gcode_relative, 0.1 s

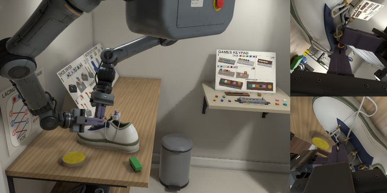R 376 45 112, -26 41 -87, -24 -90 -35, 5. L 335 63 125, -31 -92 -24, 37 -34 86, 2. Base. Camera -542 642 648, 68 -64 -36, -68 -73 3

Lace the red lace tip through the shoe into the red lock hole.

T1 G91 G1 X0.0 Y0.0 Z0.0 A0.0 B0.0 C0.0 S19.9
T2 G91 G1 X0.0 Y0.0 Z0.0 A0.0 B0.0 C0.0 S1.3
